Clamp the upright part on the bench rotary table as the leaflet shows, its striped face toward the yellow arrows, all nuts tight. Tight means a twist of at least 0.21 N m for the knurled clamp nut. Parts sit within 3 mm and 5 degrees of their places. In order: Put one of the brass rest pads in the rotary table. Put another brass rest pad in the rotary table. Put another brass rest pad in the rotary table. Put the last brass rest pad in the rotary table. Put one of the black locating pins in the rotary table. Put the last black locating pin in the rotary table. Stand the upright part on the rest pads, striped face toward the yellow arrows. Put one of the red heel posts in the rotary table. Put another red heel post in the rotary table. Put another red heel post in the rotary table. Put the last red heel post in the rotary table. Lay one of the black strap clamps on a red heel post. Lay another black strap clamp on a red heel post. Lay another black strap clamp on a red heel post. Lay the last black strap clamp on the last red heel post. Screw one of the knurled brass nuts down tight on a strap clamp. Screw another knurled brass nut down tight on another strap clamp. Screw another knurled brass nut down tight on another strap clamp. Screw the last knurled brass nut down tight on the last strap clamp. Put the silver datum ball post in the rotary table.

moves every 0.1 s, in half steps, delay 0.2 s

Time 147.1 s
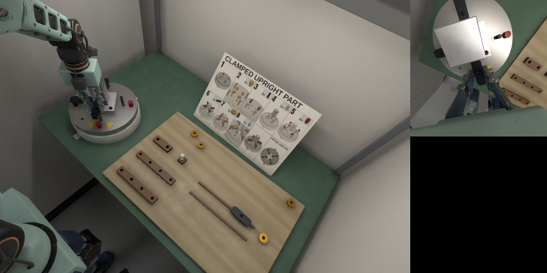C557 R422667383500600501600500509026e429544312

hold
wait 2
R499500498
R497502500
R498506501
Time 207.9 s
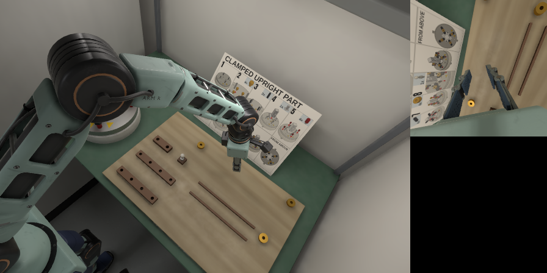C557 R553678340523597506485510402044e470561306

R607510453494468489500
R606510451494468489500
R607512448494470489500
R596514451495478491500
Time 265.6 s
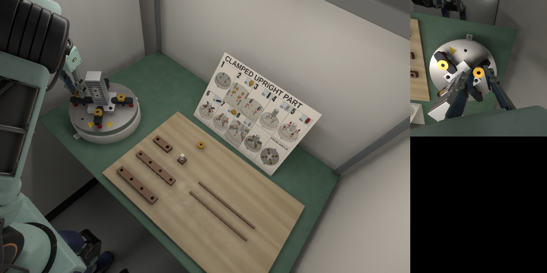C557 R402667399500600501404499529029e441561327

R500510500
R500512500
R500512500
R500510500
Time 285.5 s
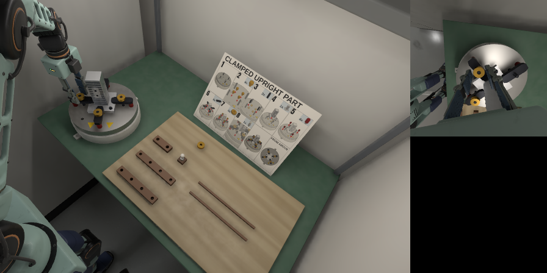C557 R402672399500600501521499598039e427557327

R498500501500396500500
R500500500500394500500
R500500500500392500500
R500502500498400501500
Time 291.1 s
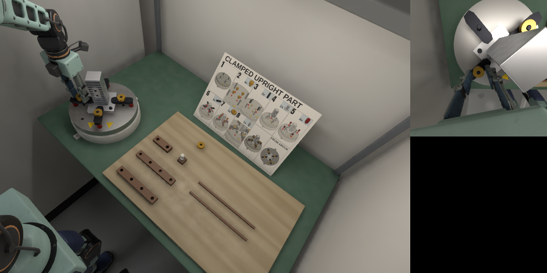C557 R402672399500600501595500469039e413554326

R500500500500396500500
R500502500500396500500
R500502500499394498500
R500500500499396498500
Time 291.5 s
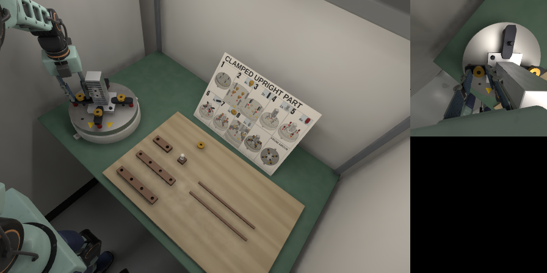C557 R402672399500600502589499546039e419555326

R500500500498398501500
R500500500498396501500
R500500500500396500500
R500500500500396500500
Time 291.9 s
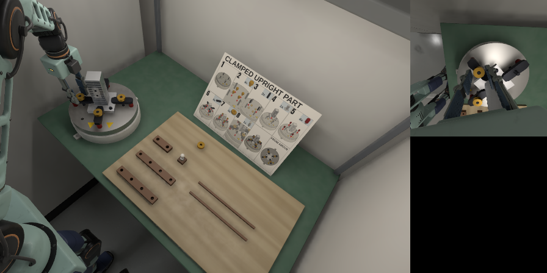C557 R402672399500600501529499596039e426557327

R500500500500396500500
R500500500500396500500
R500500500500396500500
R500500500500396500500
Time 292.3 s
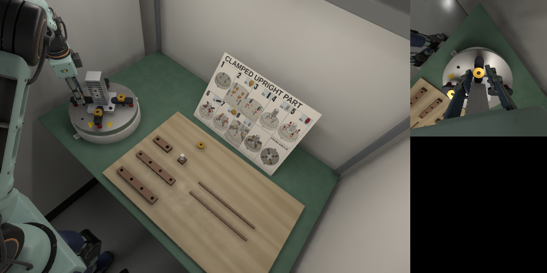C557 R402672399500600501452499588039e433560328

R500500500500396500500
R500502500500404500500
R500502500500440500500
hold
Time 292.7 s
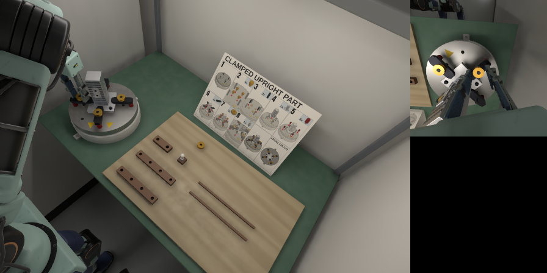C557 R402672399500600501404500527039e440563329

R500500500500498500500
R500500500
R500500500500504500480
R500500500500522500500
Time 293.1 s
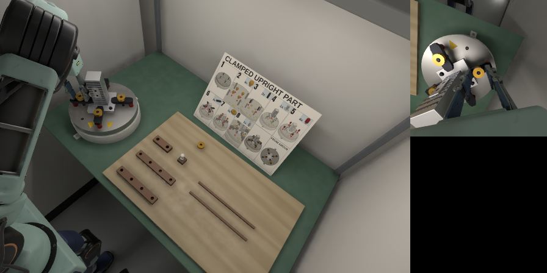C557 R402672399500600501400500510039e442565330

R500500500500546500500
R500500500500574500500
R500500500500594500500
R500500500500602500500
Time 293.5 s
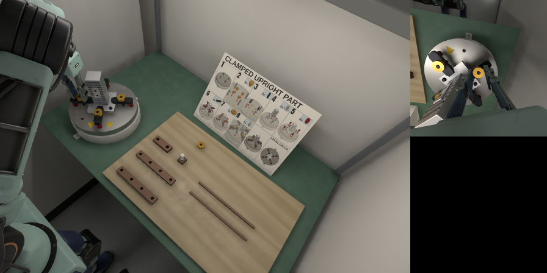C557 R402673399500600501406500534029e440564329

R500500500500604500500
R500500500500602500500
R500500500500604500500
R499500498500604500500
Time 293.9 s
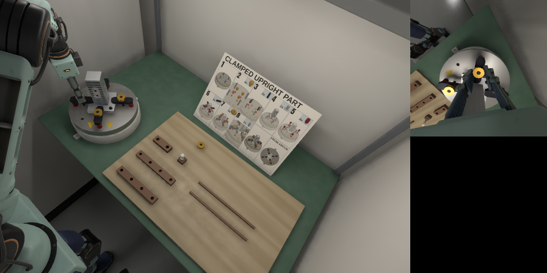C557 R402673399500600501457499590029e434560328

R499500498500604500500
R499500498499604498500
R499500498499604498500
R499500498500604500500
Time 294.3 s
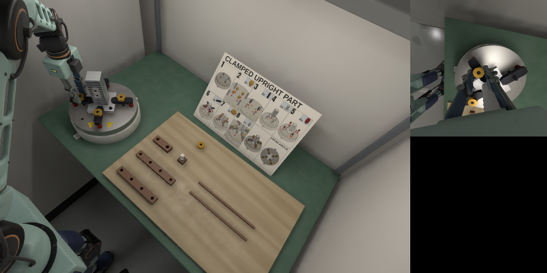C557 R402673399499600501534499594029e427557327

R499500498500604500500
R499500498500606500500
R499500498500606500500
R499500498500604500500
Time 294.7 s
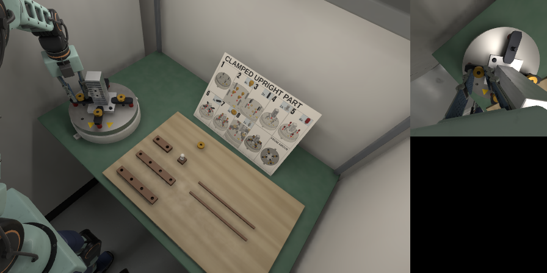C557 R402673399500600501591500541029e420556327

R499500498500604500500
R499500498500602500500
R499498498500604500500
R499498498500604500500
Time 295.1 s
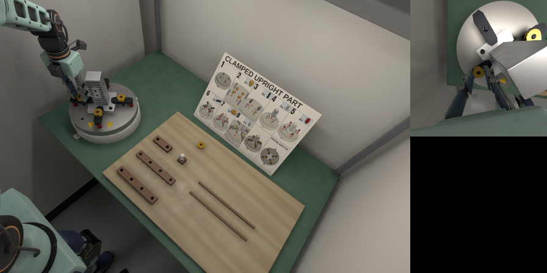C557 R402673399500600501593501464028e414555326

R499498498500604500500
R499498498500604500500
R499498498500604500500
R499498498500604500500
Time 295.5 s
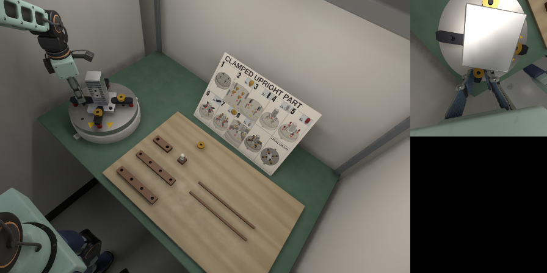C557 R402673399500600501539501408028e407554325

R502500499500474500500
hold
hold
hold
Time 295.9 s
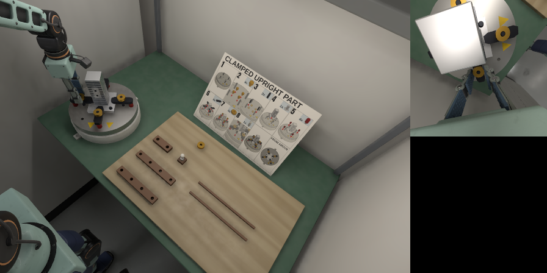C557 R402673399500600502520502402029e403555325

hold
hold
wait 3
R500500500500510500500
R500500500500518500500
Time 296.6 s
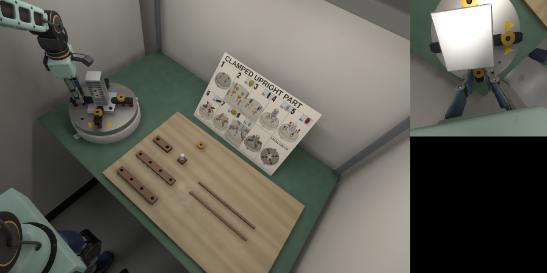C557 R402673399500600502523502403028e405554325

R500500500500516500500
hold
hold
hold
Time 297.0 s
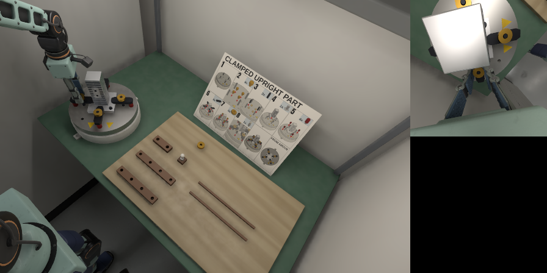C557 R402673399500600501515502401029e404555325

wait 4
R500500500500514500500
R500500500500524500500
R502500499500518500500
hold
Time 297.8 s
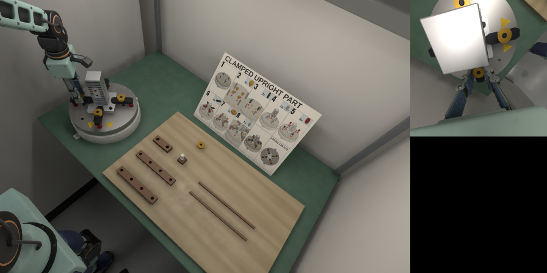C557 R402673399500600501511501401029e404555325

hold
hold
hold
R500500500500524500500
R500500500500542500500
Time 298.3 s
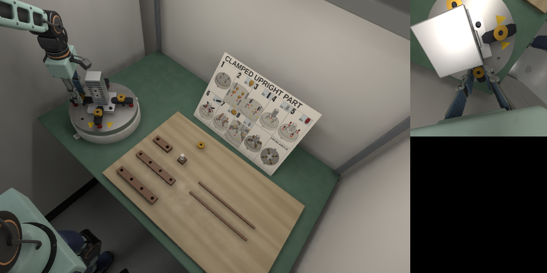C557 R402673399500600502504502400029e403555325

R500500500500530500500
R500500500500512500500
hold
hold
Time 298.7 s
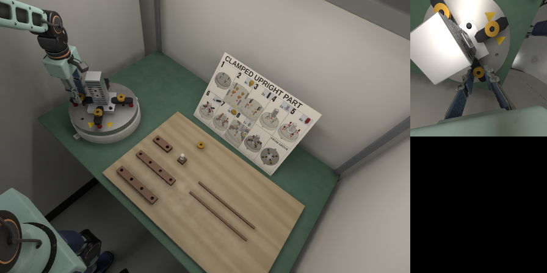C557 R402673399500600501483501401029e401555325

hold
R500500500500518500500
R500500500500532500500
R499500498500524500500
hold
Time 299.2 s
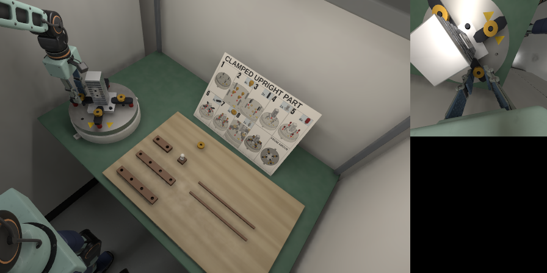C557 R402673399500600501477501403029e401555325

hold
R500500500500502500516
hold
hold
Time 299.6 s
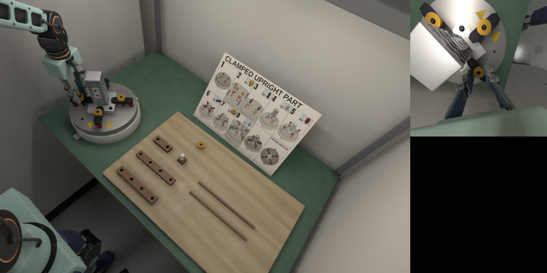C557 R402673399500600501468501405029e400555324

hold
R500496500
R500482500
R499466498
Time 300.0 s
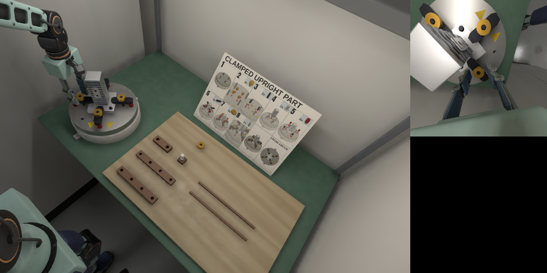C557 R402673399500600501467501405045e400555325

R497460482500494500500
R498462461500486500500
R513474432499472498500
R534486413499456498500
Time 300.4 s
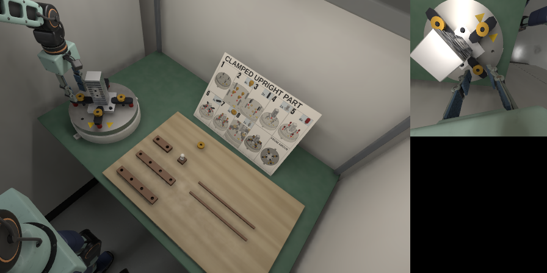C557 R402667398500600502469501405045e400552321

R559496406498446501500
R579504409498442501500
R593512424497442500500
R602514436497440500500
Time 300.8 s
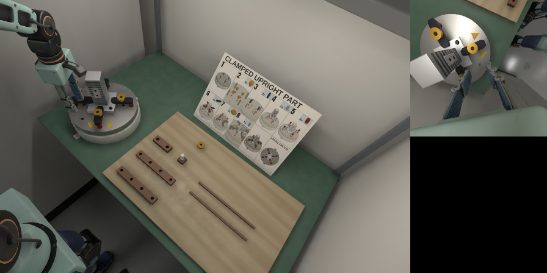C557 R409663380500600502499502400045e407541308

R611516450497440500500
R615516462499442498500
R617516475499442498500
R620516486499440498500
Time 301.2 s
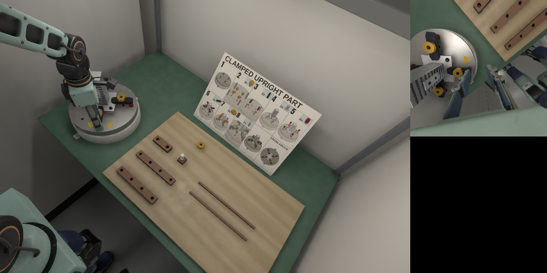C557 R431666366500600501543501410045e418537301

R622518494499440498500
R620518498499442498500
R622518504499442498500
R620518511500440500500
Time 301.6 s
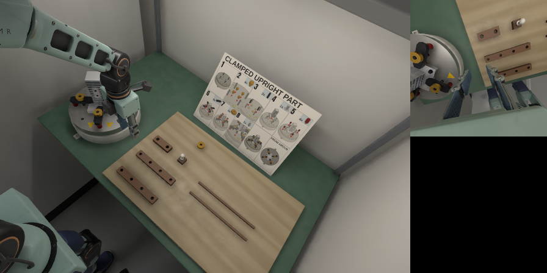C557 R458670362500600501578501437045e431540304

R621520516502440499500
R621522516502440499500
R617526518500442497500
R613530519500444497500
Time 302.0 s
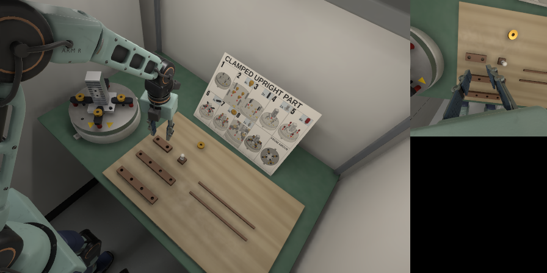C557 R485674364500600500598500478045e447547308

R599532517502452499500
R584534514502464499500
R563538510502480499500
R543544507
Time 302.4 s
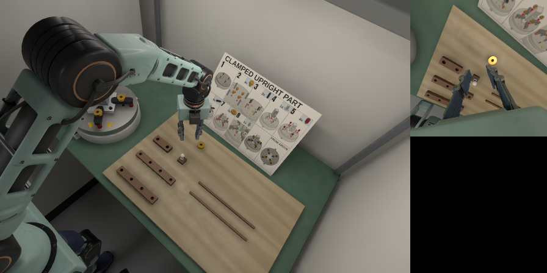C557 R509680368500600500598500519045e464560311

R522538503
R506528501
R500514500
R498506501
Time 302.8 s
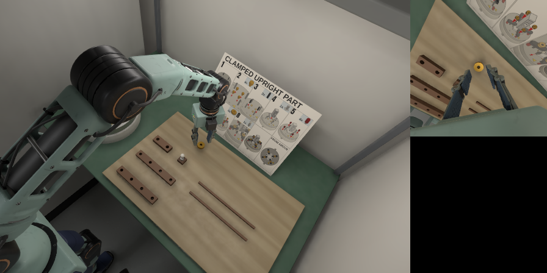C557 R520689369500600500596500528045e472570314

hold
hold
hold
R500500500
